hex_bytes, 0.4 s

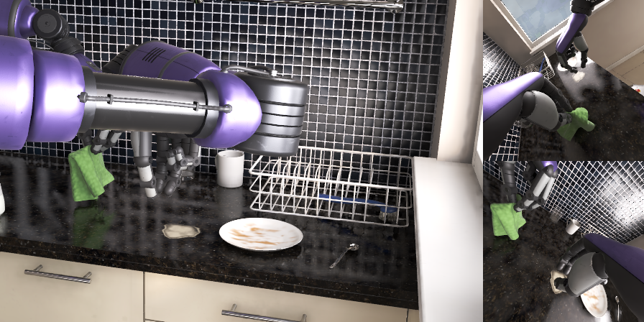R -181 502 1505, 0 100 0, 43 0 90, 24, tips 26 56 217, 41 107 219, 11 107 219, -17 70 116, -38 69 104. L -374 453 1710, -4 99 -11, -97 -1 23, 0, tips 26 -66 218, 42 -91 219, 10 -92 220, -18 -75 98, -39 -73 89. Camera 614, 1 27 96, 100 -4 0

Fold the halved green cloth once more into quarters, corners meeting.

7FF801800800800800D9F8008008008008008008008008008008008008008008007DA6778407F0852802FFF800800800800800800800800800800800800800800800
